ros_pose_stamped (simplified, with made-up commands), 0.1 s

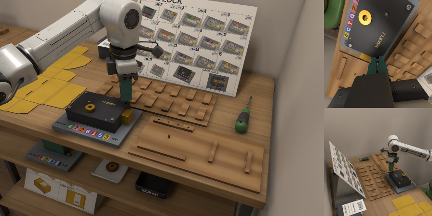R 698 41 936, 0 0 -100, 74 67 0, 8. Base. Camera 155 -299 1368, 74 31 -60, 41 -91 4
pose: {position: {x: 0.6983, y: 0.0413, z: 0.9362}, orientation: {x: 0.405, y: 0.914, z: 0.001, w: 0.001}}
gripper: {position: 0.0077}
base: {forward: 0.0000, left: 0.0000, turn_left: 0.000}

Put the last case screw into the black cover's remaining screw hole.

pose: {position: {x: 0.6986, y: 0.0418, z: 0.9302}, orientation: {x: 0.400, y: 0.916, z: 0.001, w: 0.001}}
gripper: {position: 0.0004}
